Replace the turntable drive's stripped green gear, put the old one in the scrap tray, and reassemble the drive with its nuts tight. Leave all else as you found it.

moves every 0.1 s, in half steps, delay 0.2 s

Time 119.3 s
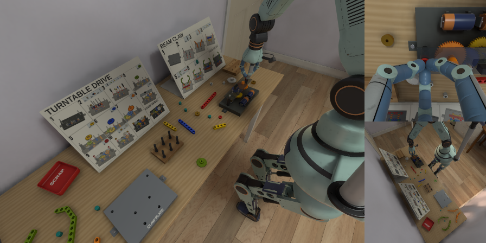C549 R578632439500600500406500466003t500491646i509505646m491505646e592502386

R500484502
R503480514500498500500
R507478529500494500500
R515484552500488500500
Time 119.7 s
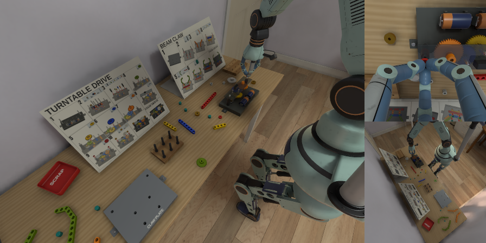C549 R578629440500600500406500466003t500491646i509504646m491505646e593500385

R520496571500484500500
R522524579500482500500
R520552571500482500500
R513570546502482500500
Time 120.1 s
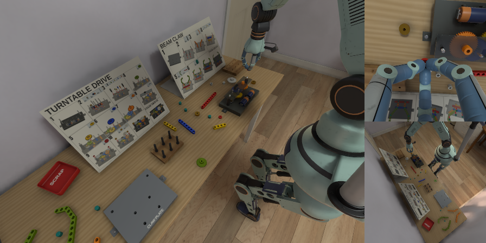C549 R581626452500600500410500457003t500491646i509504647m491505646e594505393

R505574521502484500500
R501568506502488500500
R500558500502490501500
R500546498
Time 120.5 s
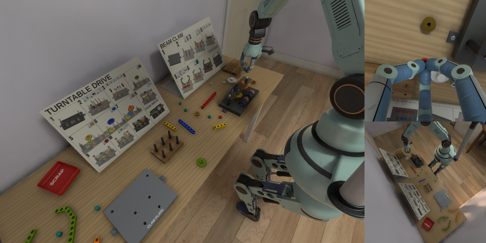C549 R584641461500600500416500446003t500491646i509504647m491505646e593516403

R500538498500498500500
R500526500
R500518500
hold
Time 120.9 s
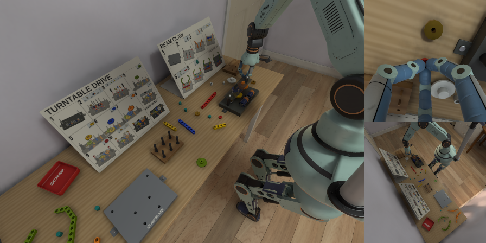C549 R584651461500600500418500443003t500491646i509504647m491505646e592521407

hold
hold
R500500500500502500500
R500500500500504500500t500506496i489495493m511494493
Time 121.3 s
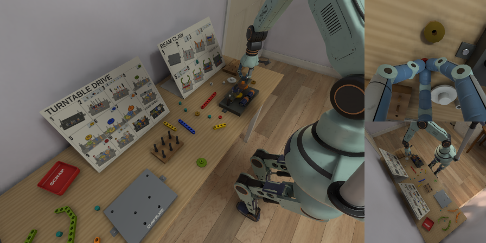C549 R584652461500600500418500443003t500491646i509504647m491505646e592521408

R500500500500502500500t500497499i499500497m500500497
R500500500500498500500t500491501i507505500m493504500
Rt500490502i508506501m492506501
R500500500500502500500i508505502m492505502
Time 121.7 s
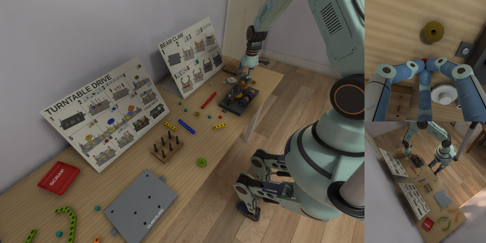C549 R584652461500600500418500443010t500486646i511506645m489506645e592521408

R500496500500502500500i504502501m496502501
R500488500500498500500
R500478500
R500466500500498500500t500501499
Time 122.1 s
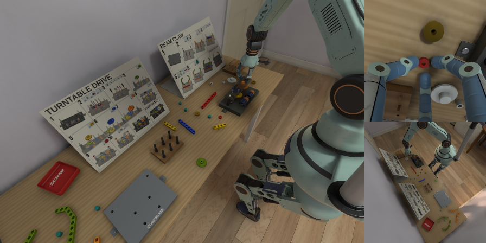C549 R584651461500600500417500444022t500480647i517510647m483509647e592521407

R500440500500494500500
R499414496500490500500
R489402480500488500500
R475408459500486500500
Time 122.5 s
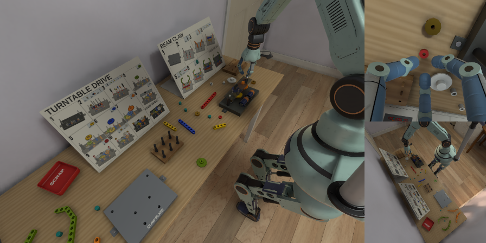C549 R583638460500600500420500440022t500481646i517510647m483509647e594513401

R459436432500486500500
R448468414498486500500
R442488405498486499500
R442498405498488499500
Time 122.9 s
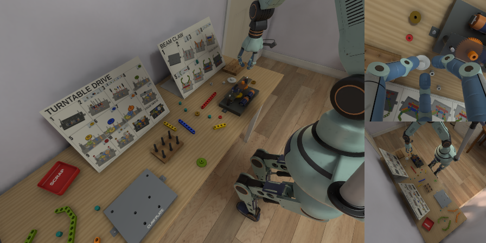C549 R575624447500600501427500432022t500481646i517510647m483509647e593501386

R448504414498488500500
R455510427498490500500
R465520441498492500500
R475528459498492500500
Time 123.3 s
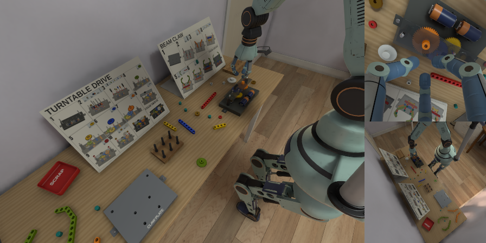C549 R564625428501600501433501426022t500481646i517510647m483509647e589497376

R486532479
R497532495
R500524500
R500516500
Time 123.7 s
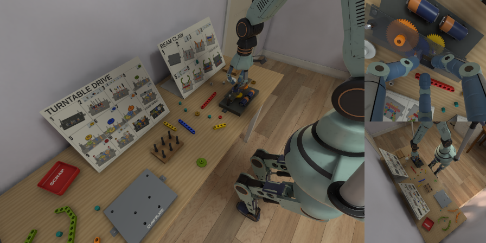C549 R561631422501600500436500423022t500481646i517510647m483509647e586499378

hold
R500502500
hold
hold
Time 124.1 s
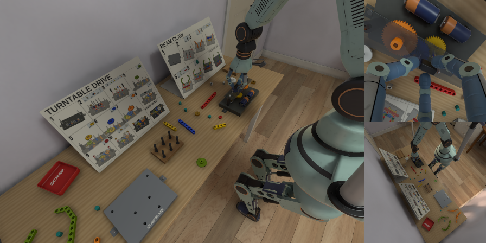C549 R561633422500600500436500424022t500481646i517510647m483509647e586500379

Rt500504500i495497500m505498500
hold
Rt500504501i495497500m505498500
Rt500504501i495497500m505497500
Rt500502499i496498498m503498498
Rt500506496i490495494m509495494
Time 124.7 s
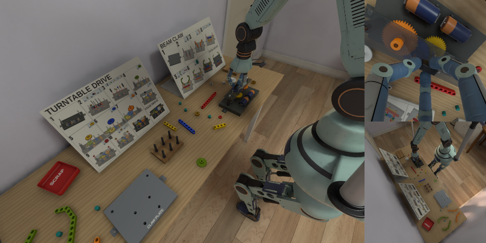C549 R561633422500600500436500424013t500485647i513507648m487507647e586500379

Rt500511493i485492490m515492490
Rt500512493i484491489m516491490
Ri484492490
hold
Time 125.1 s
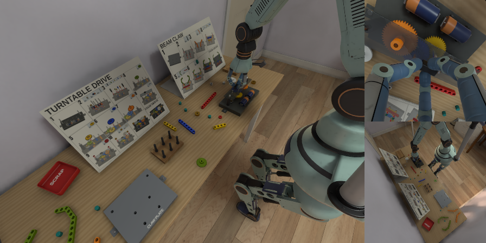C549 R561633423500600500436500424010t500487645i511506646m488506646e586500379

Ri485492491
hold
hold
R500494500
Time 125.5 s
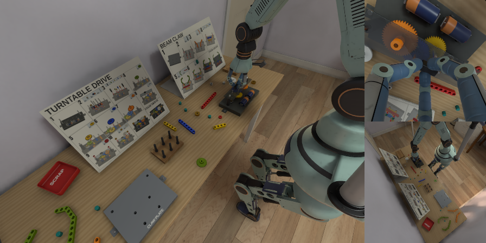C549 R561633422500600500436500424010t500487645i511506646m488506646e586500379

R500486500
R500480500
R500478500
R500478500
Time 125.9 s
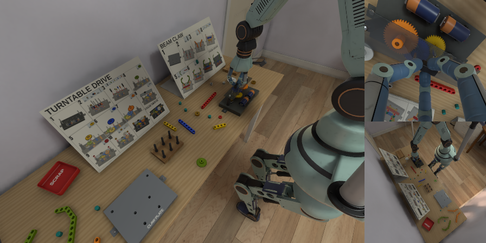C549 R561631423500600500436500424010t500487645i511506646m488506646e587499377

R496476501
R482476502
R464476505
R436484509
